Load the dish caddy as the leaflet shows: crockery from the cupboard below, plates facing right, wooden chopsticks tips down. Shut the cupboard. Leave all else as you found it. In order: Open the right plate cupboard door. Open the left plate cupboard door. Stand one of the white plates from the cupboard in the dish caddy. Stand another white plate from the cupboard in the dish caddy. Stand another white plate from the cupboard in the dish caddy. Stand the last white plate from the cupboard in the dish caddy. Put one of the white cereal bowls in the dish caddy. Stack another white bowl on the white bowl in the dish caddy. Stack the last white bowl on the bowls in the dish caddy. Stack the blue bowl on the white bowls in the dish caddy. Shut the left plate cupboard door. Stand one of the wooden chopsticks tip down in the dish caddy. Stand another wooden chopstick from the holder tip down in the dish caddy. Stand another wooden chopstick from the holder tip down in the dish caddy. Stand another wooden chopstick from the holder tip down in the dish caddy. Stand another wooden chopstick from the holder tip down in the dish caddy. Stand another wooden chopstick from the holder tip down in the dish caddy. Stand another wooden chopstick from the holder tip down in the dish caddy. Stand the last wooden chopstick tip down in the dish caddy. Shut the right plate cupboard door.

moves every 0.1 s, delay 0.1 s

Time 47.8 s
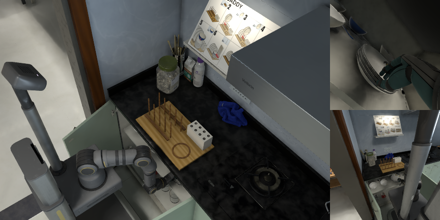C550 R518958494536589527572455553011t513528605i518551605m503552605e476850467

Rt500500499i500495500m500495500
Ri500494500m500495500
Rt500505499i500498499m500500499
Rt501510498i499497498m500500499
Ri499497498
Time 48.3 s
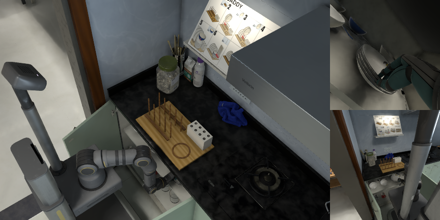C550 R518958494537589527571454553004t513529604i518545606m503546605e476850467

Rt501510497i500495497m500497499
Rt501510497i500494497
Rt501511497i500494497
Rt501512496i499494496
Rt501514495i499493496m501497499
hold
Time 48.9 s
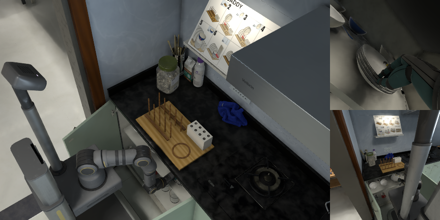C550 R518957494537589527572455553001t513531605i518544606m503545605e476850467

Rt502515495i499491496
R501499500t502515494i499490495m500496498
R501497500t502516494i500489495m500495498
R500492499
R499486498
R496480497
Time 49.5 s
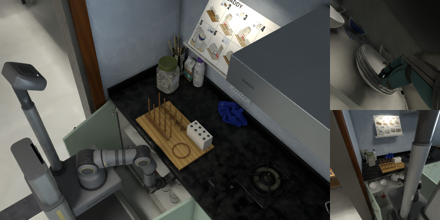C550 R518956494536589527572455553000t513532604i519544605m504545605e476849467

R494476495i498491496
R491474493
R488475491
R484477489
R482480487
